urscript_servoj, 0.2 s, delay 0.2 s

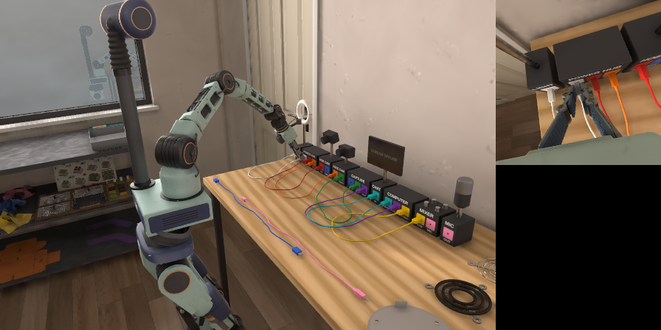R joints -41 57 -19 71 -2 27 36, 705 310 53, 51 0 -86, -1 -100 0, 12. Torso joints 387. Base. Camera -215 -1141 685, 37 85 -36, 90 -42 -6
servoj([-0.7150, 0.9937, -0.3276, 1.2469, -0.0394, 0.4759, 0.6342])
rq_move(232)
set_torso([0.387])
set_base([0.000, 0.000, 0.0000])

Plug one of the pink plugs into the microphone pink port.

servoj([-0.7234, 0.9818, -0.3315, 1.2640, -0.0401, 0.4744, 0.6384])
rq_move(213)
set_base([0.000, 0.000, 0.0001])
